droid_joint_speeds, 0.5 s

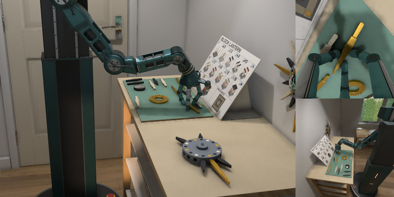R joints -80 30 75 13 -67 160, 152 526 23, 0 0 -100, 15 -99 0, 28, tips 0 -22 152, 19 11 152, -19 11 152. Torso joints 724. Base. Camera 1751 -3 742, -90 19 -39, 20 98 2

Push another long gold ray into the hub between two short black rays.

[0.00, 0.00, 0.00, 0.00, 0.00, 0.00, 0.89, 0.000, 0.015, 0.000, -0.011, -0.005, 0.001, 0.011, -0.006, 0.000, 0.000, 0.000, 0.000, 0.000]
